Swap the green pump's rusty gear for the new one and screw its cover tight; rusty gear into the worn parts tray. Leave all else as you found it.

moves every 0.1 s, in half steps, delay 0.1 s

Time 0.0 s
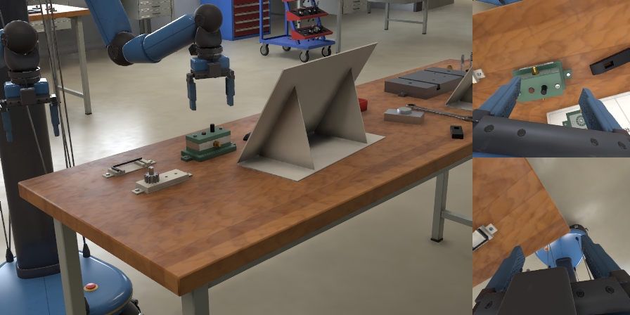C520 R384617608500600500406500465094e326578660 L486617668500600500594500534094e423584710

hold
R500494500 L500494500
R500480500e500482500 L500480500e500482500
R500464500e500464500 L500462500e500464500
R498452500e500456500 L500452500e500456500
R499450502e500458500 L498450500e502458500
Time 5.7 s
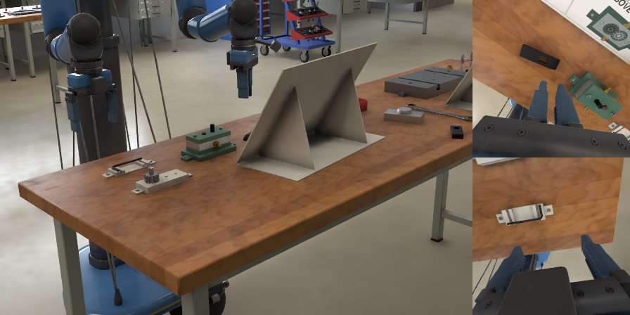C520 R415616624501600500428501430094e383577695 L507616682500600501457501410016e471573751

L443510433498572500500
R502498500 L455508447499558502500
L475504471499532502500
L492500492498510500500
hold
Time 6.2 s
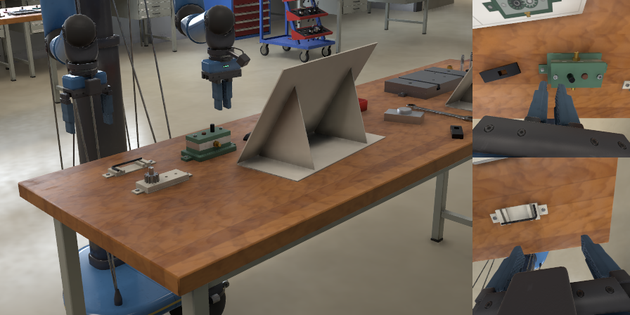C520 R414617623500600500428500430094e383577695 L493618666500600501414500449016e469570742

hold
L495524497
L492548492
L492554494
L497548497
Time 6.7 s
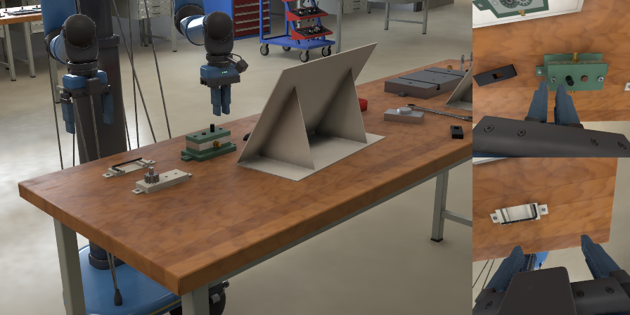C520 R414617623500600500428500430094e383577695 L492624665500600500414500449016e469570742

L500540500
L500528502
L500514502
hold
hold
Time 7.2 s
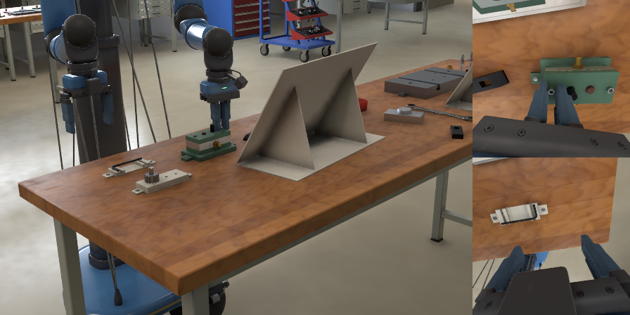C520 R414617623500600500428500430094e383577695 L492632665500600500414500449016e469570741

hold
L500502500
L500500500
L500500500500500500484
hold
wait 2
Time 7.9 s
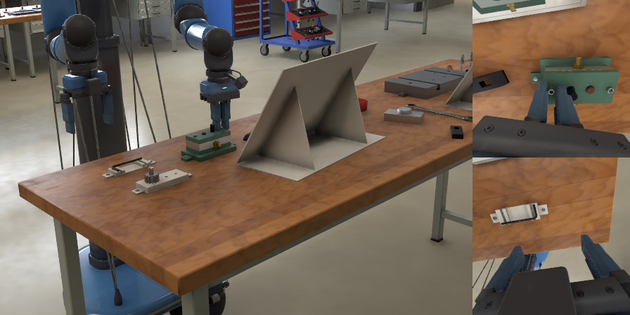C520 R414617623500600500428500430094e383577695 L492632665500600500414500449016e469570741

hold
hold
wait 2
L500500502502454500500
L500500502502408500500
L500500500500392500500
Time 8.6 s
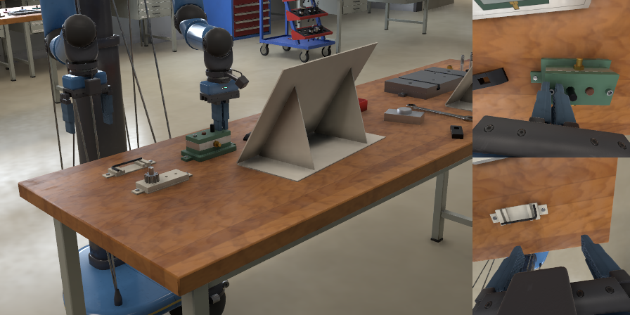C520 R414617623500600500428500430094e383577695 L492632665500600500429500430009e469570741

L500500502500390500500
L500500502500390500500
L500500502502390500500
L500500502502390500500
L500500502500390500500
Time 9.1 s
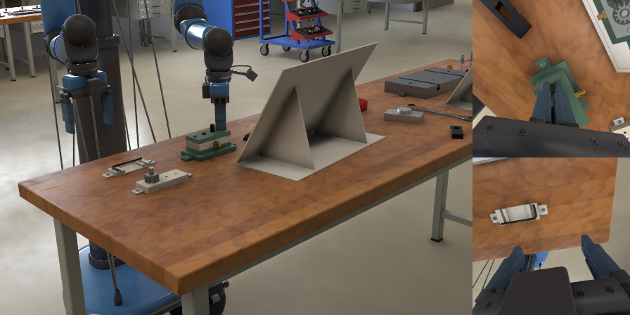C520 R414617623500600500428500430094e383577695 L492632665500600500525500403009e469570741

L500500502500390500500
L500500502502390500500
L500500502502392500500
L500500502500392500500
L500500502500390500500
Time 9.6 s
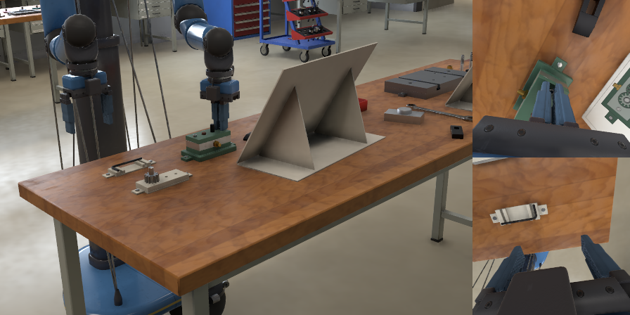C520 R414617623500600500428500430094e383577695 L492632665500600500593500462008e469570741

L500500502500390500500
L500500502502390500500
L500500502502390500500
L500500502500390500500
L500500502500390500500
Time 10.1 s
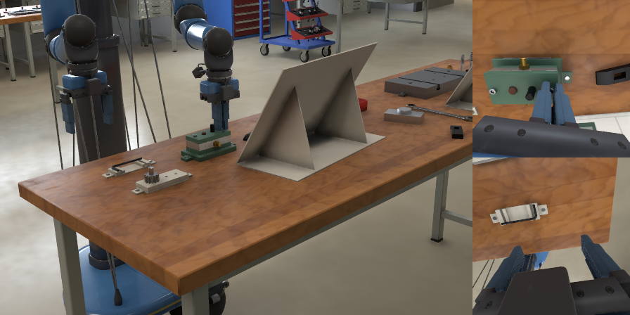C520 R414617623500600500428500430094e383577695 L492632665500600500579500561008e469570741

L500500502500392500500
L500500502500392500500
L500500502500390500500
L500500502500390500500
L500500502500390500500
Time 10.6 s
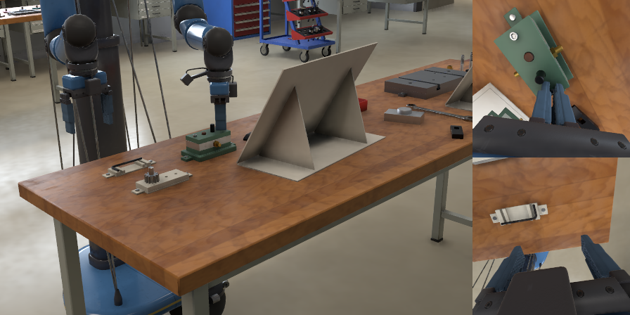C520 R414617623500600500428500430094e383577695 L492632665500600500487500599008e469570742

L500500500500390500500
L500500500500390500500
L500500500500390500500
L500500502500390500500
L500500502500398500510
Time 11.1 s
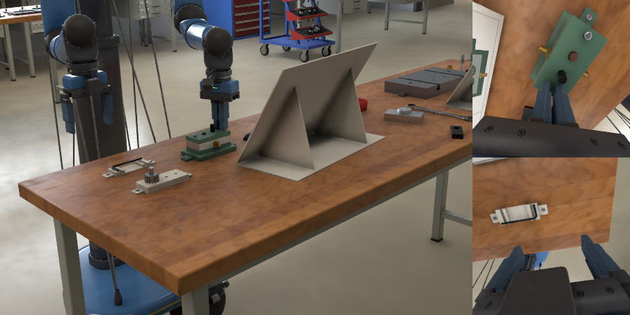C520 R414617623500600500428500430094e383577695 L492632665500600500404501528008e469570742

L500500502502438500506
L500500500502478500500
hold
L500498500498508500500
L500498500498548500500
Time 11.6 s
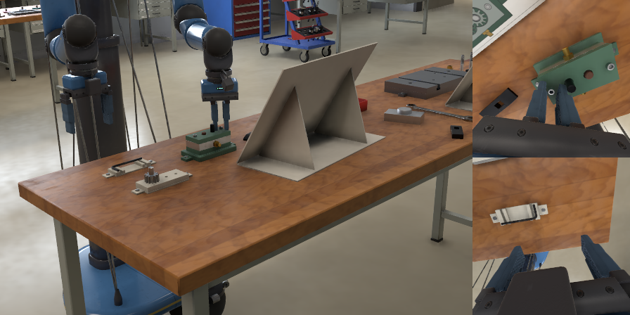C520 R414617623500600500428500430094e383577695 L492632665501600500400501490014e469570741

L500500500500588500500
L500500500500606500500
L500500500500610500500
L500498500500610500500
L500498500500610500500
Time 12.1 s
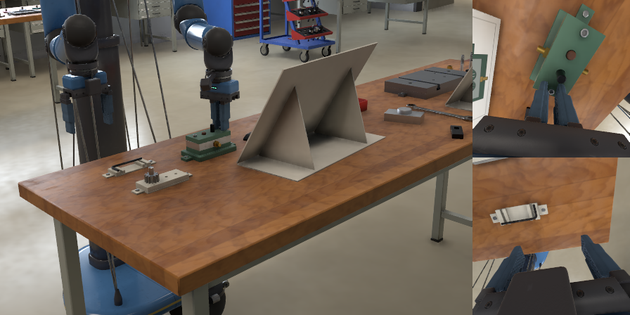C520 R414617623500600500428500430094e383577695 L492632665500600500428501569014e469570742

L500500500500610500500
L500500500500610500500
L500500500500610500500
L500500500500610500500
L500500500500610500500
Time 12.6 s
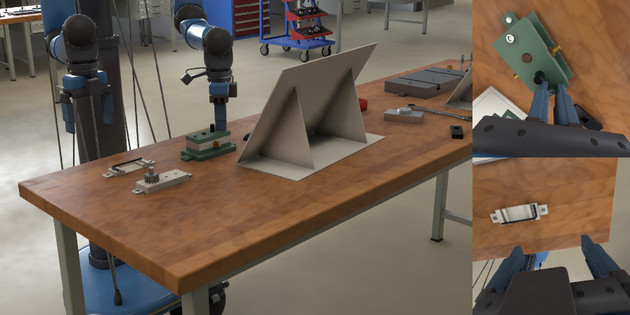C520 R414617623500600500428500430094e383577695 L492632665500600499524500597014e469570742

L500498500500610500500
L500498500500608500500
L500500500500608500500
L499500502500610500500
L499500502500610500500
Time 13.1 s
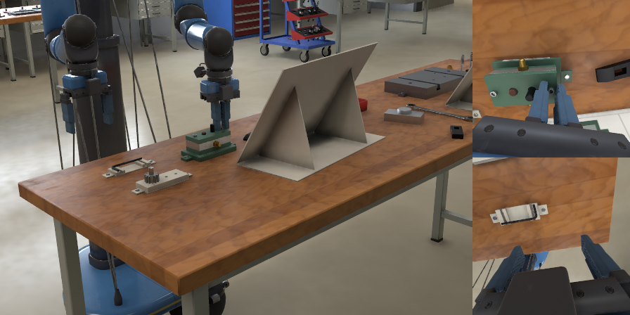C520 R414617623500600500428500430094e383577695 L492632665500600500596500528014e469570742

L500500500500610500500
L500498500500610500500
L500498500500610500500
L500500500500608500500
L500500500500610500500
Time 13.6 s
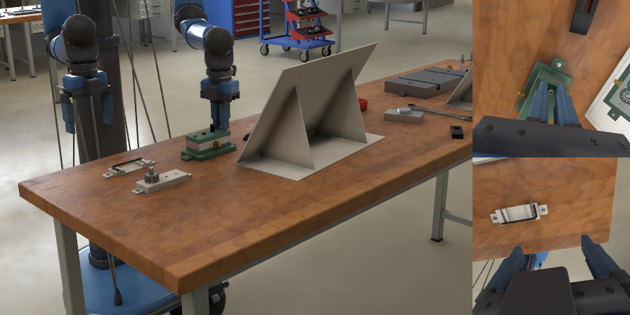C520 R414617623500600500428500430094e383577695 L492632665500600500579500439014e469570741

L500500500500610500500
L500500500500610500500
L500500500500610500500
L500498502500610500500
L500498502500608500486
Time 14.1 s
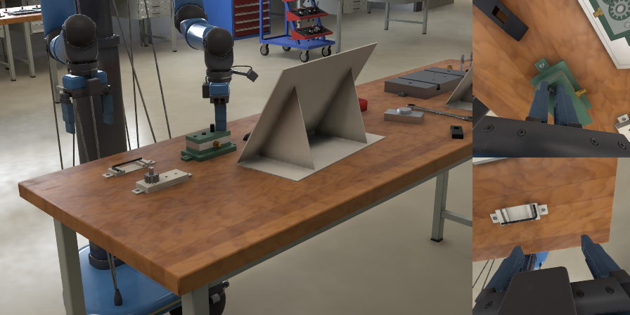C520 R414617623500600500428500430094e383577695 L492632665500600501487501401014e469570741

L500500500498610500500
L498500500498602500500
L500500500500562500500
L500500502500522500500
hold
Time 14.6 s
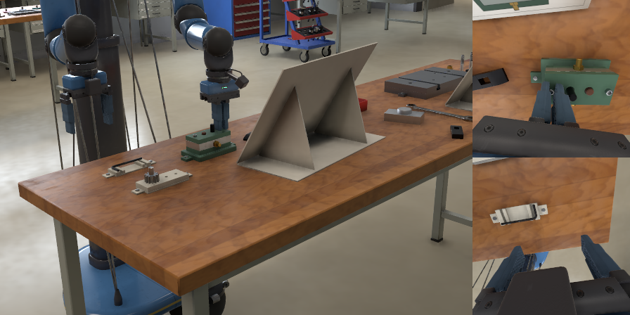C520 R414617623500600500428500430094e383577695 L492632665500600500414500449009e469570741

hold
hold
hold
L500500502502454500500
L500500502502408500500
L500500502500390500500
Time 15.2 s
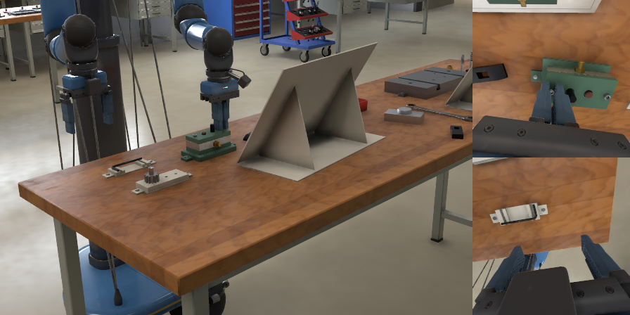C520 R414617623500600500428500430094e383577695 L492632665500600500436500423009e469570741

L500500502500390500500
L500500502502390500500
L500500502502390500500
L500500502500392500500
L500500502500392500500
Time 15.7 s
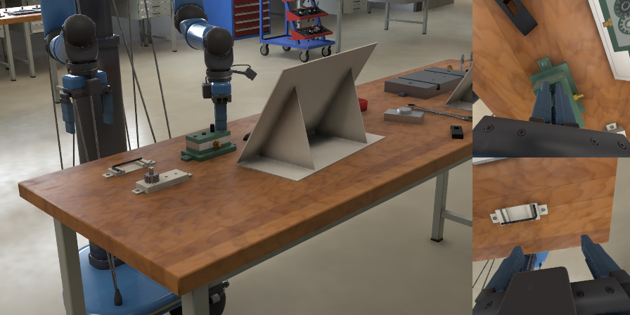C520 R414617623500600500428500430094e383577695 L492632665500600500534500406009e469570741

L500500500502390500500
L500500500502390500500
L500500500500390500500
L500500500500390500500
L500500500500390500500
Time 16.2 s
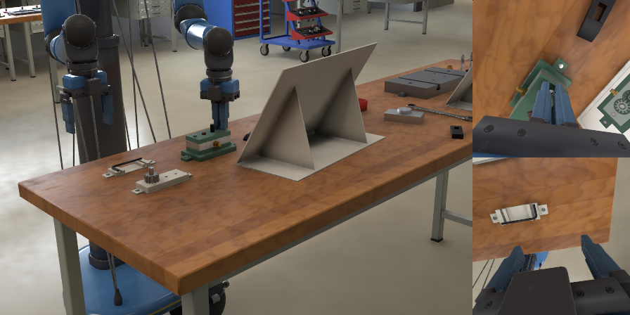C520 R414617623500600500428500430094e383577695 L492632665500600500596500473009e469570741

L500500500500390500500
L500500500500390500500
L500500500500392500500
L500500500500390500500
L502500500500390500500
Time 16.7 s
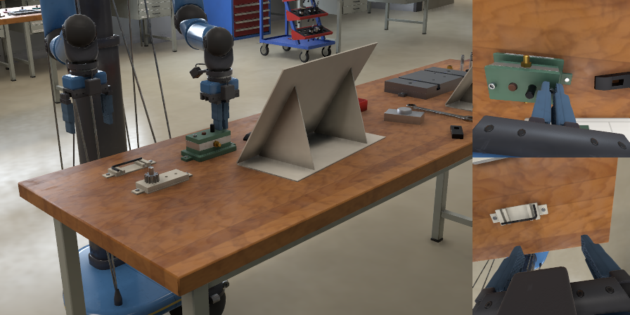C520 R414617623500600500428500430094e383577695 L492632665500600499564501576009e469570742

L502500500500390500500
L502500500500390500500
L502500500502390500500
L502500501502390500500
L502500501500390500500
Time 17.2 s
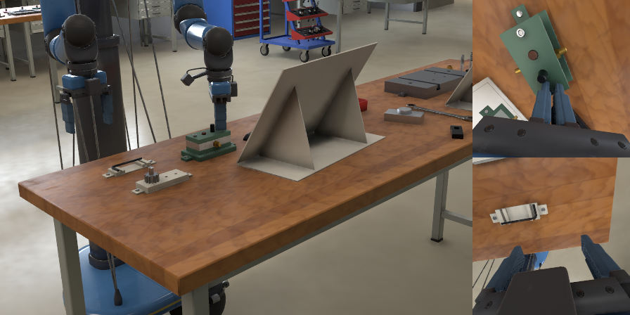C520 R414617623500600500428500430094e383577695 L492632665500600500476500597009e469570741

L502500501500390498500
L502500501500392498500
L500500502500392500500
L500500502500390500500
L500500502502398500510
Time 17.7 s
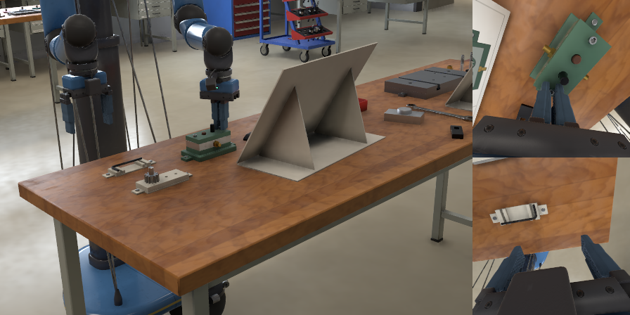C520 R414617623500600500428500430094e383577695 L492632665500600499402500518009e469570742

L500500502502436500506
hold
hold
L500498500500500500500
hold
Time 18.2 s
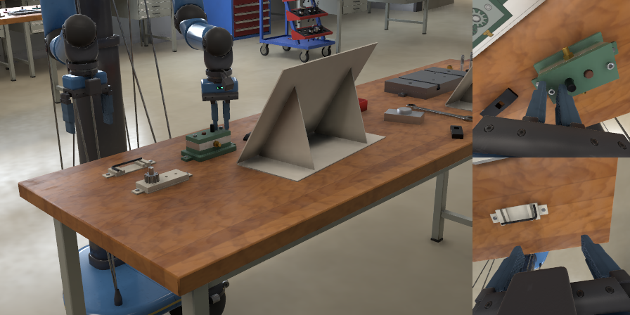C520 R414617623500600500428500430094e383577695 L492632665500600500401500490015e469570741

L500498500500508500500
L500500500500548500500
L500500500500588500500
L500500500500606500500
L500500500498610500500
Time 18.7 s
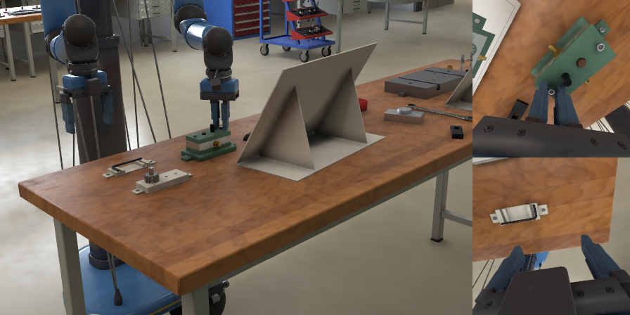C520 R414617623500600500428500430094e383577695 L492632665501600500406500534015e469570741

L500500500500608500500
L500498500500610500500
L500498500500610500500
L500500502500608500500
L500500500500610500500
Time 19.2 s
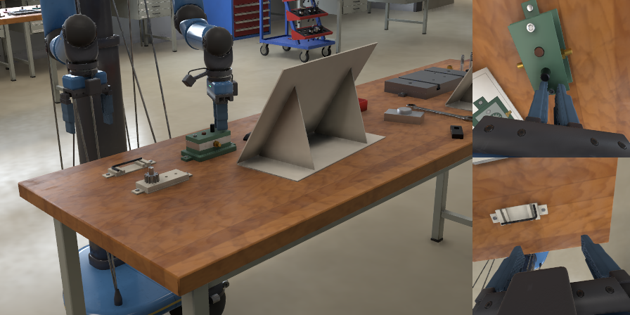C520 R414617623500600500428500430094e383577695 L492632665501600500482501598015e469570742

L500500500500610502500
L500500500500610502500
L498500500500610500500
L498498500500610500500
L500498500500610500500
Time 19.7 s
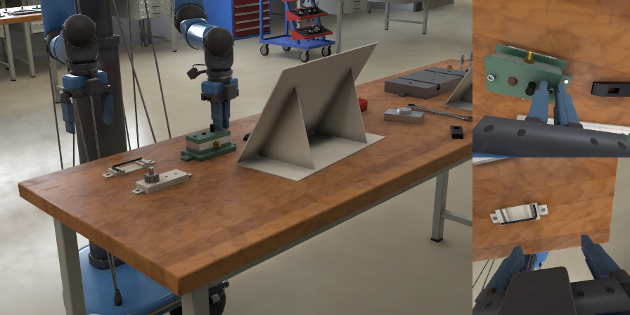C520 R414617623500600500428500430094e383577695 L492632665500600500583500556015e469570741

L500500500500608500500
L500500502500610500500
L500500500500610500500
L500500500500610500500
L500498500498608500500
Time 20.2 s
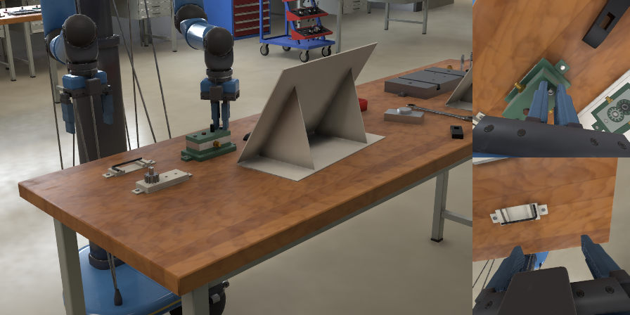C520 R414617623500600500428500430094e383577695 L492632665500600500594500466015e469570741

L500498500498608500500
L500500502500610500500
L498500500500610500500
L500500500500610500500
L500500500500610500500
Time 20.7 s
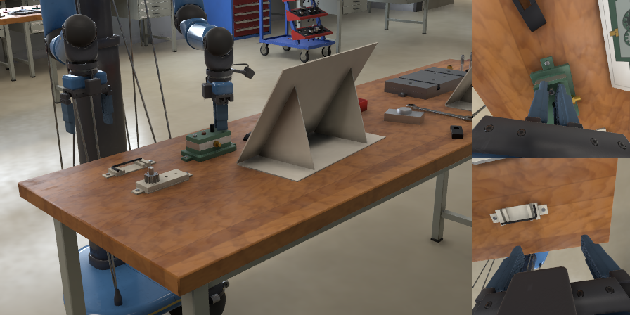C520 R414617623500600500428500430094e383577695 L492632665500600500519500402015e469570741

L500500500500610500500
L500498500500610500485
L500498500500610500500
L500500500498602500500
L500500500498562500500
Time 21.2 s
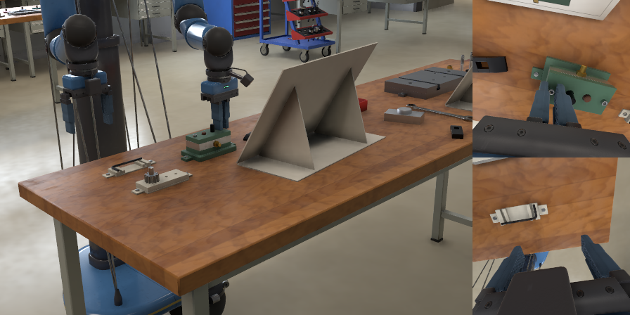C520 R414617623500600500428500430094e383577695 L492632665500600501425501434009e469570741

L500500502500522500500
hold
hold
hold
hold
L500500502500452500500
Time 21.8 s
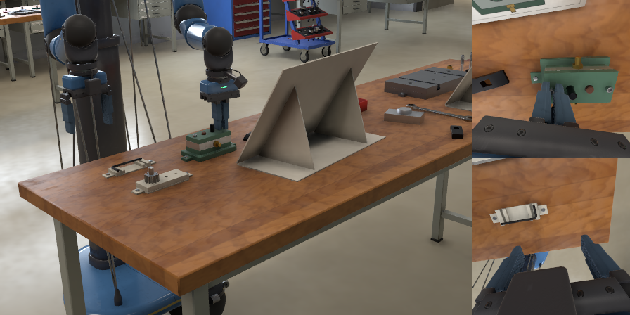C520 R414617623500600500428500430094e383577695 L492632665500600500414500449009e469570741

L500500502500406500500
L500500502500392500500
L500500502500392500500
L500500502502390500500
L500500502502390500500
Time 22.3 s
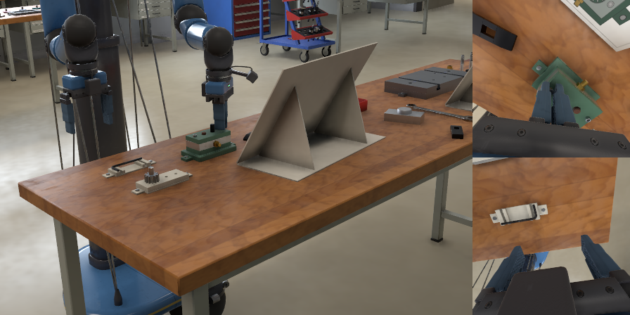C520 R414617623500600500428500430094e383577695 L492632665500600500494500400009e469570741

L500500502500390500500
L500500502500390500500
L500500502502392500500
L500500500502390500500
L500500500500390500500
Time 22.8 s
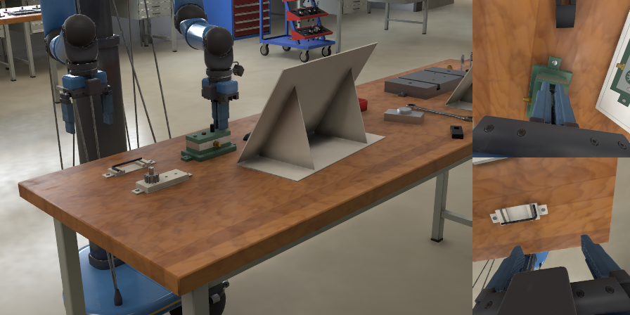C520 R414617623500600500428500430094e383577695 L492632665500600500583500444009e469570741

L500500500500390500500
L500500500500390500500
L500500500500390500500
L500500500500392500500
L500500500500392500500
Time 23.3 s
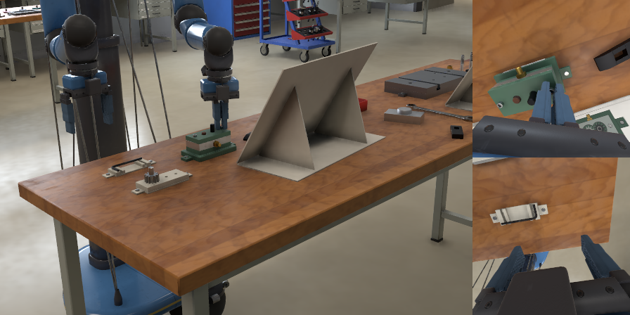C520 R414617623500600500428500430094e383577695 L492632665500600500594500534009e469570741

L500500500500390500500
L500500500500390500500
L500500500500390500500
L500500502500390500500
L500500502500390500500
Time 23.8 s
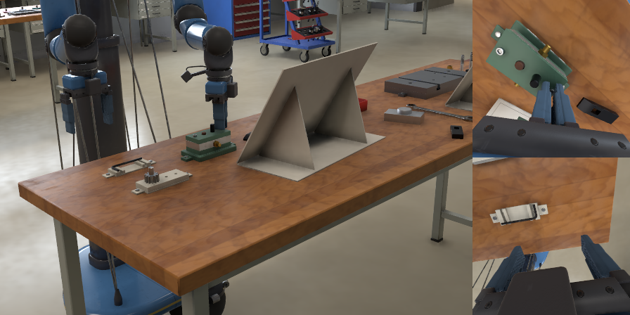C520 R414617623500600500428500430094e383577695 L492632665500600499518501598009e469570742

L500500502500390500500
L500500502500390500500
L500500502500390500500
L500500502500390500500
L500500502500392500500
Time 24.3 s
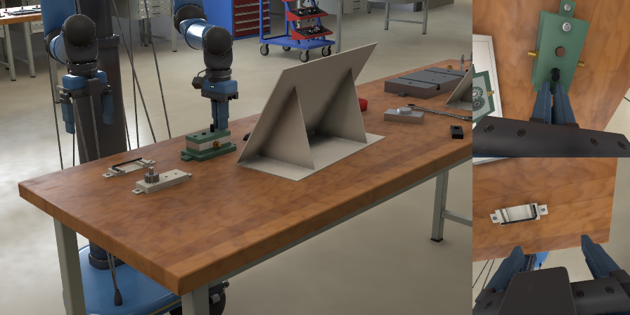C520 R414617623500600500428500430094e383577695 L492632665500600499418501557009e468570742

L500500502502390500500
L500500502502398500510
L500500502500436500506
hold
hold
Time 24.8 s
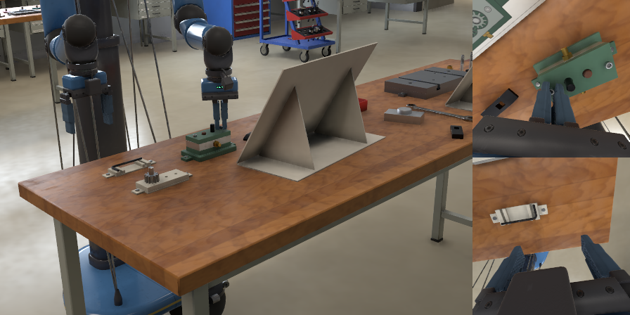C520 R414617623500600500428500430094e383577695 L492632665500600500400500490009e469570741

hold
hold
L500498500500508500500
L500498498500546500500
L500500498500588500500
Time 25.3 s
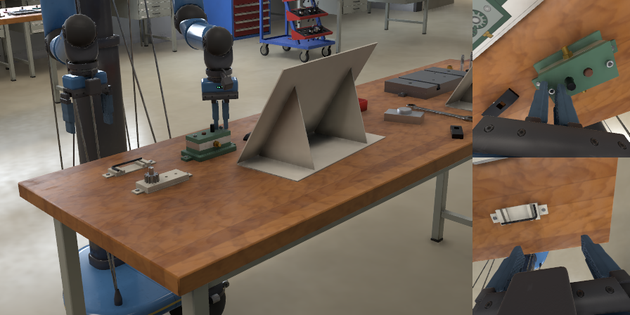C520 R414617623500600500428500430094e383577695 L492632665500600500400500497015e469570742

L500500500500606500500
L500500500500608500500
L500500500500610500500
L500498500500610500500
L500498500500610500500
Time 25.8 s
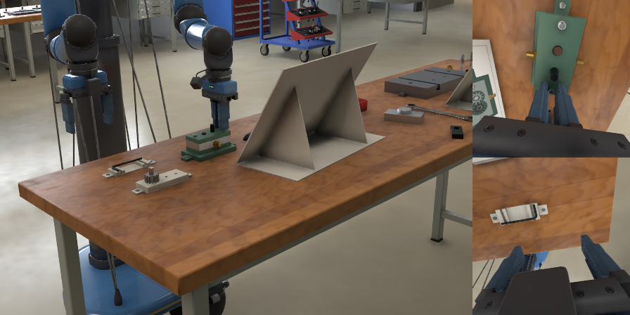C520 R414617623500600500428500430094e383577695 L492632665501600500444500583015e469570741

L500500500500608500500
L500500500500610502500
L500500502500610502500
L500500500500608500500
L498500500500610500500
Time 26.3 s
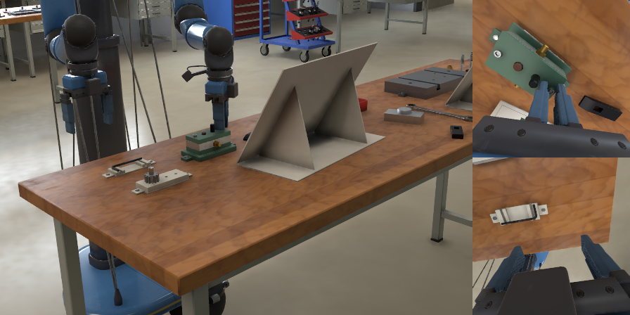C520 R414617623500600500428500430094e383577695 L492632665500600500552500585015e469570741

L498498500500610500500
L500498500500610500500
L500500500500610500500
L500500500500610500500
L500500502500610500500
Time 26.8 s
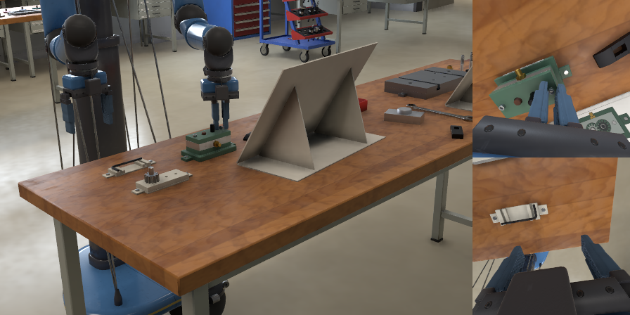C520 R414617623500600500428500430094e383577695 L492632665500600500600500508015e469570741

L500498502500610500500
L500498500500610500500
L500500500500610500500
L500500500500608500500
L500500500500608500500
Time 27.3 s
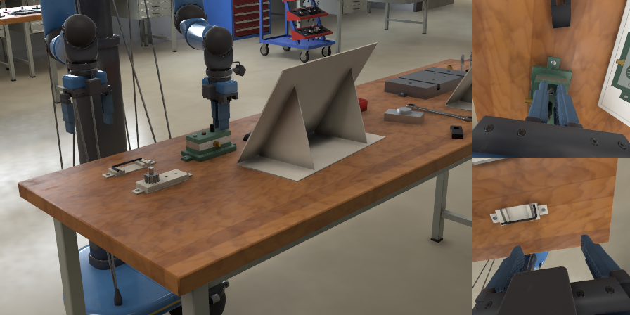C520 R414617623500600500428500430094e383577695 L492632665500600500548500412015e469570741

L500500500500610500500
L500500500500610500500
L500498500500610500500
L500498500500610500485
L500500500500610500500
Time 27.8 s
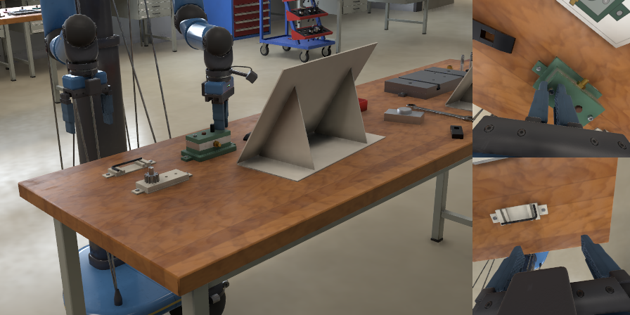C520 R414617623500600500428500430094e383577695 L492631665500600500457501410015e469570741

L500500500500602500500
L500500502500562500500
L500500502500522500500
hold
hold
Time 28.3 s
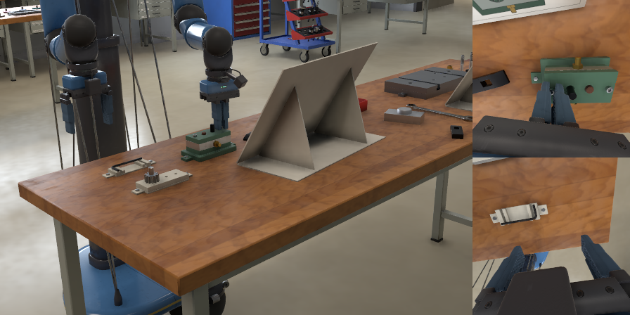C520 R414617623500600500428500430094e383577695 L492632665501600500414501450009e469570741

hold
hold
L500500502500452500500
L500500502500406500500
L500500502500392500500
L500500502500392500500
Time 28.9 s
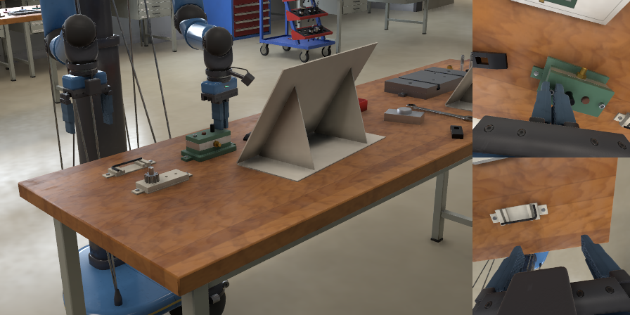C520 R414617623500600500428500430094e383577695 L492632665501600500445500417009e469570741

L500500502500390500500
L500500502500390500500
L500500502500390500500
L500500500500392500500
L500500500500392500500
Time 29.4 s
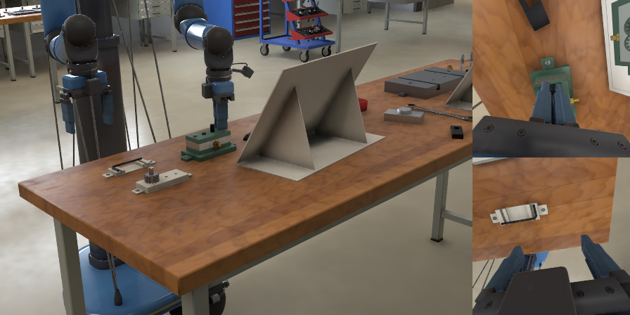C520 R414617623500600500428500430094e383577695 L492632665500600500553500415009e469570741

L500500500500390500500
L500500500500390500500
L500500500500390500500
L500500500500390500500
L500500500500390500500
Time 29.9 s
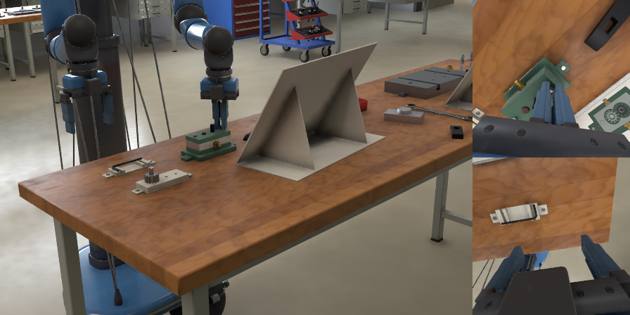C520 R414617623500600500428500430094e383577695 L492631665500600500600500504008e469570741

L500500500500390500500
L500500500500392500500
L500500500500392500500
L502500500500390500500
L502500500500390500500
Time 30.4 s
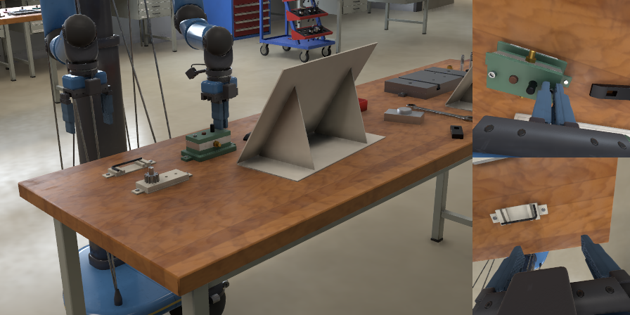C520 R414617623500600500428500430094e383577695 L492631665500600500547500588008e469570742

L502500500500390500500
L502500501500390500500
L502500501500390500500
L502500501502390500500
L502500501502390500500
